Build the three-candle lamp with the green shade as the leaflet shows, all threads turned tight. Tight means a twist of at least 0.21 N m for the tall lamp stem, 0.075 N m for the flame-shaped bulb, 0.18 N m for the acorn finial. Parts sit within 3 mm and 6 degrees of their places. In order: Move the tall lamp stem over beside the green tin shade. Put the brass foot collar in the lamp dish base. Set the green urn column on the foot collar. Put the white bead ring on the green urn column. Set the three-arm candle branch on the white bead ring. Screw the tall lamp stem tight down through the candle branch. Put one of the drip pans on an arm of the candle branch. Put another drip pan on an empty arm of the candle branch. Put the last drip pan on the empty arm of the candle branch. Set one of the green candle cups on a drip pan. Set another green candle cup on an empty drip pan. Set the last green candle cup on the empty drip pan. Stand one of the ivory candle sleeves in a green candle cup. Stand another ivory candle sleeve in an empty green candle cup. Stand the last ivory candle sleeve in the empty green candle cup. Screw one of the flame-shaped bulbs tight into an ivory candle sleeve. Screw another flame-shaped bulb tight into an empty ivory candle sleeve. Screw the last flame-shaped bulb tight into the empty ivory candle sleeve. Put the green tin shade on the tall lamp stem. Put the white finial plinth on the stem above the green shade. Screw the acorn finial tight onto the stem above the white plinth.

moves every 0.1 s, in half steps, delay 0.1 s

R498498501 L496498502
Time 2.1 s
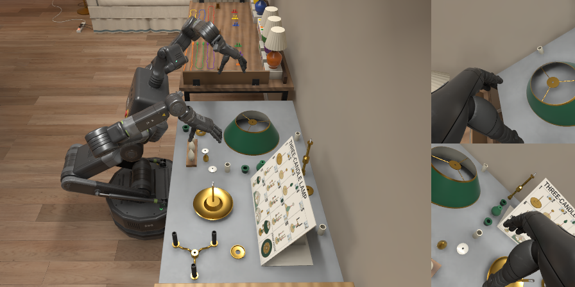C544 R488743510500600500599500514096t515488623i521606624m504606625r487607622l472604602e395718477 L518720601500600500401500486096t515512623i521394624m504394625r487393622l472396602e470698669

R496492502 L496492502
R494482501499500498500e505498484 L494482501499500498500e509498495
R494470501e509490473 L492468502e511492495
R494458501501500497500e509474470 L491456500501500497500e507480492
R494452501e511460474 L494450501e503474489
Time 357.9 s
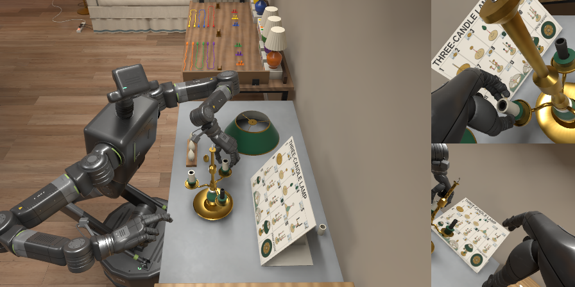C544 R455728389562571533563430533096t516488623i524606624m506606625r490540566l479539559e341727388 L509754485500600498408501538030t515476625i524431626m506431625r490460566l479461560e513716570

R535494516490488512500e544496464
R543492518488486515500
R552490523485484519500
R558488526485486519500
R567484529484488517500
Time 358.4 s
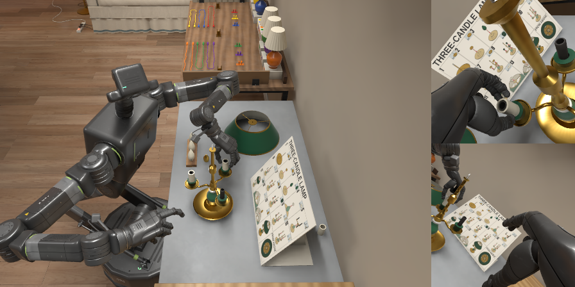C544 R463727392551579533565439545096t516488623i524606624m506606625r490540566l479539559e355724378 L509754485500600499408501538030t515476625i524431626m506431625r490460566l479461560e513716570

R570482531483490515500
R575480536485492514500
R573478537489496513500
R572476539490498512500e608502483
R568476539491500509500e607508490
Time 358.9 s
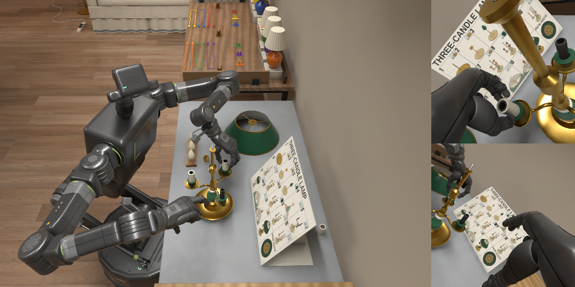C544 R483723401533591525569458559096t516488623i524606624m506606625r490540566l479539559e382722369 L509754485500600499408501538030t515476625i524431626m506431625r490460566l479461560e513716570

R563478539495504507500e602512497
R556476539498506505500e587506503
R547480534500506504500e575506506
R537480528e563504508
R527486522500504500500e542504508
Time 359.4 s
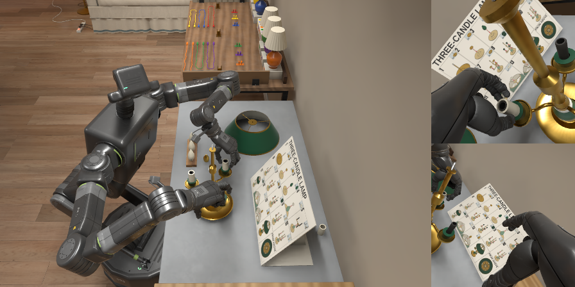C544 R499718410527594521573466559096t516488623i524606624m506606625r490540566l479539559e407724368 L509754485500600499408501538030t515476625i524431626m506431625r490460566l479461560e513716570

R514490515e525502505
R505496509
R500498504500500500500
hold
hold
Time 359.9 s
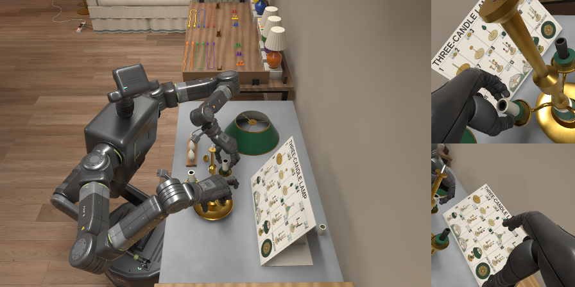C544 R503717413527594521574466557096t516488623i524606624m506606625r490540566l479539559e413724369 L509754485500600499408501538030t515476625i524431626m506431625r490460566l479461560e513716570

hold
hold
Re518520504
Re529538508
Re535544511
Re539542514
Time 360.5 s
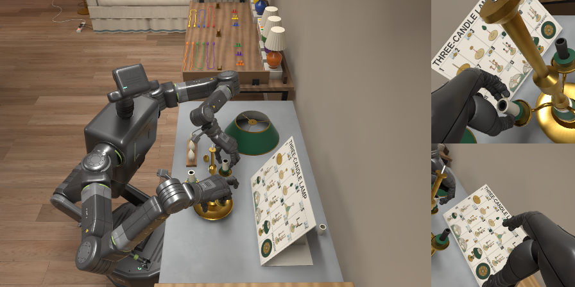C544 R503716413527594521574466557096t516488623i524606624m506606625r490540566l479539559e416728370 L509754485500600499408501538030t515476625i524431626m506431625r490460566l479461560e513716570

Re542542516
Re544542520
Re549542524
Re551540530
Re550538532
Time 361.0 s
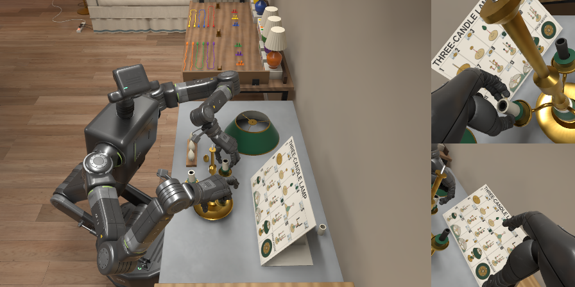C544 R503716413527594521574465557096t516488623i524606624m506606625r490540566l479539559e426739375 L509754485500600498408501538030t515476625i524431626m506431625r490460566l479461560e513716570

Re535524525
hold
hold
hold
R494500501500500500500t499510501i500495501m500495500 L498492501t500504500i499496500m500495500
R487500496502500499500t499516501i500489501m500489500 L498482501t500505500i499495500
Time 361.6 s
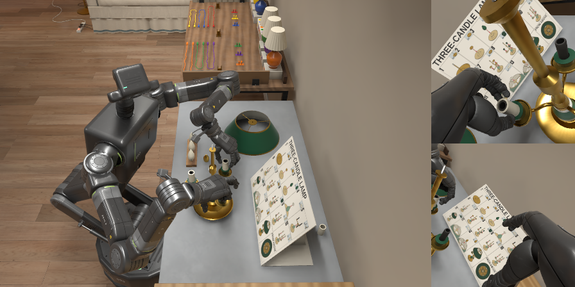C544 R503716413527594521574466557096t516488623i524606624m506606625r490540566l479539559e433744379 L509754485500600498408501538030t515476625i524431626m506431625r490460566l479461560e513716570

R466506486505504493500t500515501i500488501m500488500 L499456503
R444510475508506489500t500513500i500489500m500488500 L500432504499500498500
R418516463512508485500t500513500i500489500m500488500 L504412512498502496500
R402520454515508481500t500514500i500490500m500488500e391568493 L513406525497506495500
R394524451514510479500t500513500i500489500m500488500e393580510 L529418552494514488500
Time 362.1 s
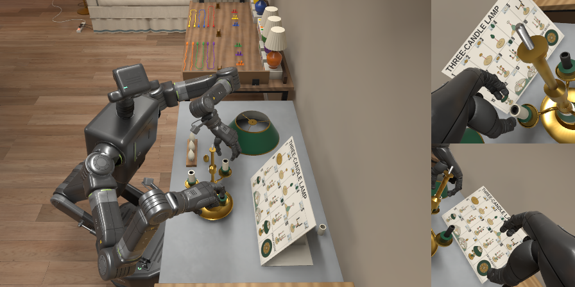C544 R494718409533591524574459553069t515507624i524590626m506591625r490540566l479539559e420752376 L510744485501600498408502539040t515481625i523426626m506426625r490460566l479461560e512709570

R391524450515510477500i500489500m500488500e411588528 L545438578490522480500
R393524454513510477500t500502500i500490500m500493500e434588543 L554466600487526475500e450536643
R398524456512510480500t500501500m500495500 L554486609484528474500e426556657
R412522460511508483500t500501500i500498500 L545496614483530475500e397560659
R429518467509506486500t501509499i500496499m500495499r500500498l500500499 L535502615483532475500e370554650
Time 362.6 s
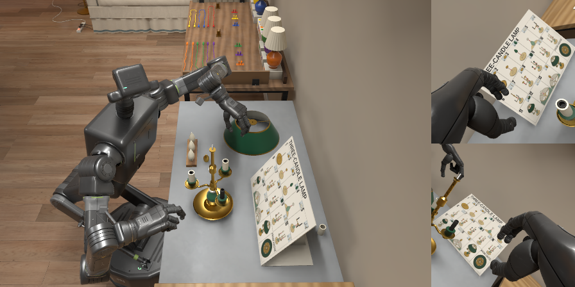C544 R465725394556577532567436538038t515521624i524573626m506574625r490540566l479539559e399774384 L522727506517598487419522554040t515481625i523426626m506426625r490460566l479461560e501713600

R455510478505502493500t500501500i500498500m500499500r500499500l501500500 L520502618480532474500
R478504489503500496500i500499500m500499500r500499500 L507502618477530478500
R492502497i500501500r500500501l500500501 L492500612478528480500
Ri500501500 L486498599479526481500
L481498595480524483500e376516530
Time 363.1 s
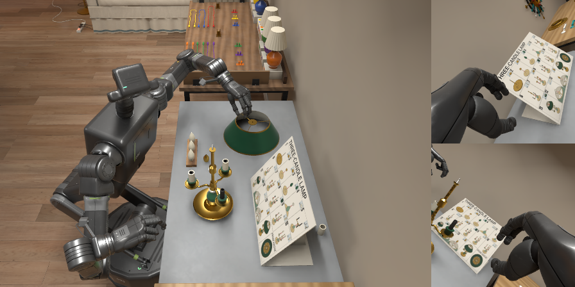C544 R455727389562571533563429533033t515523624i524570626m506571625r490540566l479539559e396781389 L527728532529589466441545567040t515481625i523426626m506426625r490460566l479461560e460722632

L474500599479524486500e393548519
L466500596477524487500e413564506
L464500588480524488500e435562500
L466502574484522490500e453552495
L476500546490516494500e477532494
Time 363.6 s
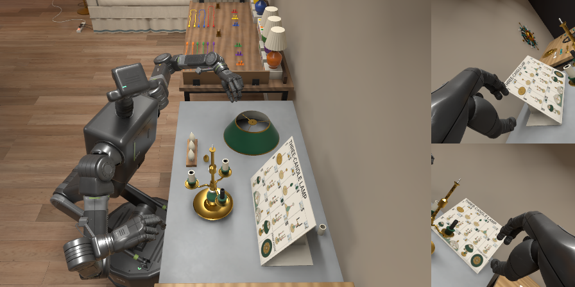C544 R455728390562571534563430533034t515522624i524571626m506571625r490540566l478539560e396781389 L519728559531575441465566566040t515481625i523426626m506426625r490460566l479461560e433733636

L488500520495510498500
L496500505
hold
hold
hold
hold
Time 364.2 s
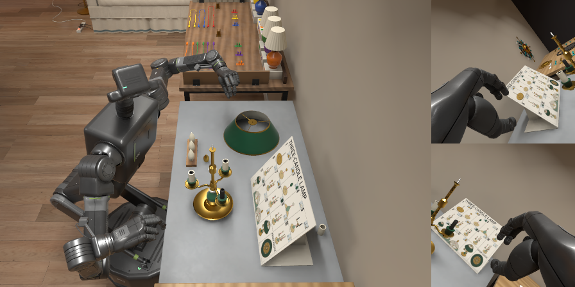C544 R455728389562571533563429533034t515522624i524571626m506571625r490540566l478539560e397781389 L515728565529570435472571564040t515481625i523426626m506426625r490460566l479461560e429738635

hold
R503500496 L501500497
hold
R501500497
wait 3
B500500501
B501499502
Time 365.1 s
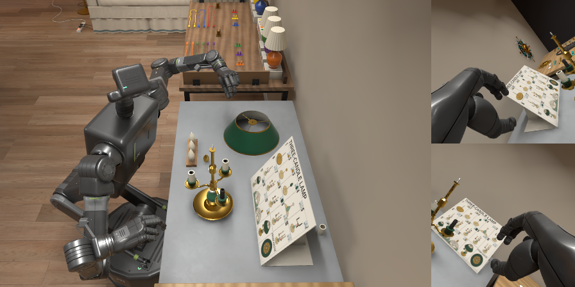C544 R455728389562571533563429533034t515522624i524571626m506571625r490540566l478539560e397781389 L515728565528571435472571565040t515481625i523426626m506426625r490460566l479461560e430738635

B501498504
L501498497 B502498506
B502498508
B503497510
B503496512
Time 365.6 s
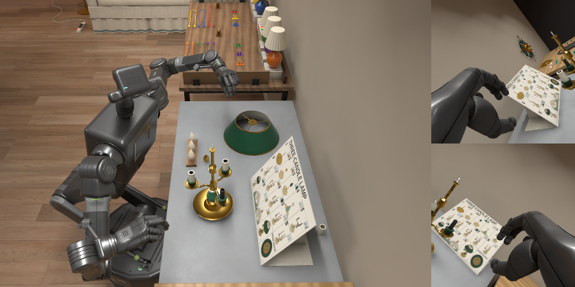C544 R457728389561571535562429534034t515522624i524571626m506571625r490540566l478539560e399781388 L515728566530571436471571564040t515481625i523426626m506426625r490460566l479461560e428738635

B504495513
B504495513
B504495514
B504495516
B505495517
